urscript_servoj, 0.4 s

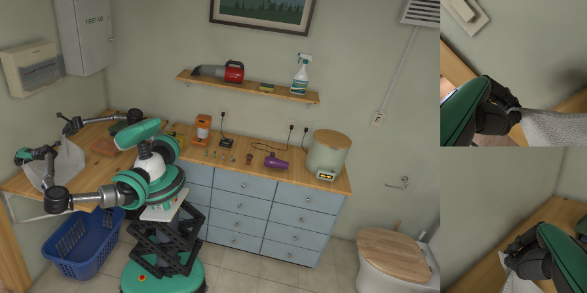R joints 129 25 -102 79 57 -86 131, 730 -132 1029, 58 16 -80, 39 -91 10, 0, tips 20 48 123, 25 58 127, 4 48 123, -12 47 122, -28 49 109. L joints 122 50 -94 100 44 -60 66, 709 192 1021, 49 2 -87, -87 -5 -49, 0, tips 16 -46 123, 22 -58 126, 4 -53 124, -13 -50 122, -27 -52 109. Torso joints 136. Base. Camera -555 1167 2011, 18 -83 -52, -96 -28 10
servoj([2.2528, 0.4318, -1.7821, 1.3830, 0.9908, -1.5050, 2.2884]) # right
rq_move(255) # right
set_thumb([0.020, 0.048, 0.123]) # right
set_index([0.025, 0.058, 0.127]) # right
set_middle([0.004, 0.048, 0.123]) # right
set_ring([-0.012, 0.047, 0.122]) # right
set_little([-0.028, 0.049, 0.109]) # right
servoj([2.1318, 0.8780, -1.6425, 1.7377, 0.7754, -1.0387, 1.1552]) # left
rq_move(255) # left
set_thumb([0.016, -0.046, 0.123]) # left
set_index([0.022, -0.058, 0.126]) # left
set_middle([0.004, -0.053, 0.124]) # left
set_ring([-0.013, -0.050, 0.122]) # left
set_little([-0.027, -0.052, 0.109]) # left
set_torso([0.136])
set_base([0.000, 0.000, 0.0000])

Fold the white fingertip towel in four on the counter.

servoj([2.2355, 0.3582, -1.7594, 1.2126, 0.9858, -1.4546, 2.2147]) # right
set_thumb([0.018, 0.068, 0.113]) # right
set_index([0.019, 0.036, 0.118]) # right
set_middle([0.005, 0.045, 0.122]) # right
servoj([2.1143, 0.8211, -1.6291, 1.6259, 0.7623, -0.9880, 1.1257]) # left
set_thumb([0.018, -0.066, 0.113]) # left
set_index([0.020, -0.043, 0.120]) # left
set_middle([0.005, -0.048, 0.122]) # left
set_base([0.000, 0.000, -0.0001])
